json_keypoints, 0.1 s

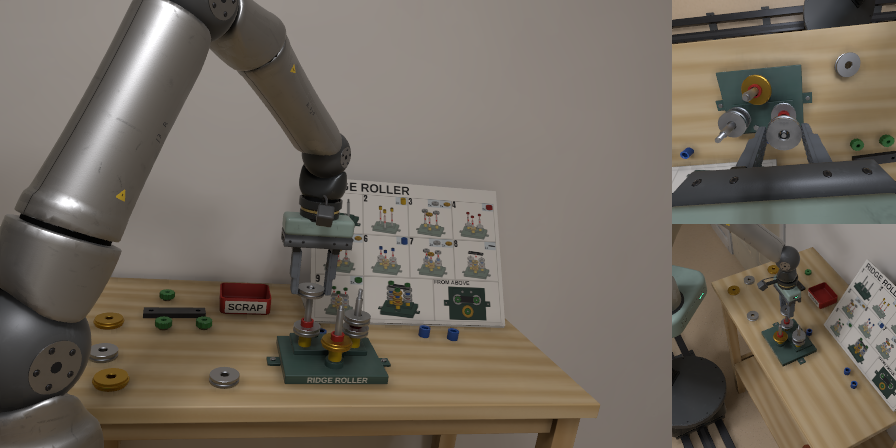R 532 30 973, 0 0 -100, -72 70 0, 45. Base. Camera -213 -494 1319, 81 53 -25, 57 -81 12
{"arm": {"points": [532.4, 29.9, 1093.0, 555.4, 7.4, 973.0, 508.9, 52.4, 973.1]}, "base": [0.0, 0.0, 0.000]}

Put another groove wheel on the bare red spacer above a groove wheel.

{"arm": {"points": [532.4, 29.9, 1077.0, 551.6, 11.1, 957.0, 512.7, 48.7, 957.1]}, "base": [0.1, 0.0, 0.000]}
